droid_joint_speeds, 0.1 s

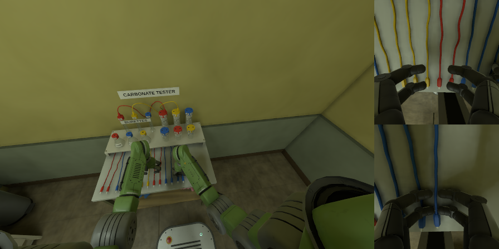R joints -25 4 16 77 140 119 -105, 453 -24 -3, 0 1 -100, -1 -100 -1, 8, tips 18 -14 130, 18 10 130, -18 9 130, -18 -12 130. L joints -4 -27 80 38 144 110 -121, 466 170 58, 0 0 -100, 1 -100 0, 38, tips 18 27 131, 18 -27 130, -18 -27 130, -18 27 130. Torso joints 739. Base. Camera 112 -10 826, 68 -9 -73, -13 -99 0

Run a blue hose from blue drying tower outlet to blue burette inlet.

[-0.02, -0.02, 0.05, 0.02, -0.10, 0.11, -0.05, 1.00, 0.000, 0.011, 0.000, 0.000, -0.015, 0.000, 0.000, -0.014, 0.000, 0.000, 0.019, 0.001, 0.00, 0.00, 0.00, 0.00, 0.00, 0.00, 0.00, 0.69, 0.000, 0.000, 0.000, 0.000, 0.000, 0.000, 0.000, 0.000, 0.000, 0.000, 0.000, 0.000, -0.001, 0.000, 0.000, 0.00]
